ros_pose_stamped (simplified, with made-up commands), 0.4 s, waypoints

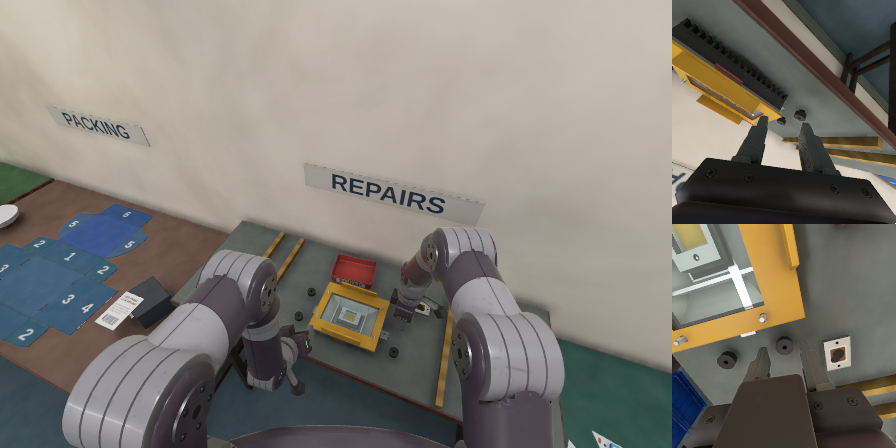R 485 -184 1016, 2 0 -100, 91 -42 1, 43. L 410 106 1063, 70 -17 -69, -5 96 -29, 44. Base. Camera 25 2 1840, 72 2 -69, 3 -100 0
right_pose: {position: {x: 0.4846, y: -0.1838, z: 1.0165}, orientation: {x: 0.842, y: 0.540, z: 0.007, w: 0.004}}
right_gripper: {position: 0.0433}
left_pose: {position: {x: 0.4097, y: 0.1064, z: 1.0630}, orientation: {x: -0.076, y: 0.916, z: -0.126, w: 0.373}}
left_gripper: {position: 0.0438}
base: {forward: 0.0000, left: 0.0000, turn_left: 0.000}

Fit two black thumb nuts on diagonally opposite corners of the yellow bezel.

right_pose: {position: {x: 0.4841, y: -0.1837, z: 1.0168}, orientation: {x: 0.839, y: 0.544, z: 0.006, w: 0.002}}
left_pose: {position: {x: 0.4418, y: 0.1414, z: 1.0637}, orientation: {x: -0.310, y: 0.926, z: -0.097, w: 0.194}}
base: {forward: 0.0002, left: -0.0003, turn_left: 0.001}
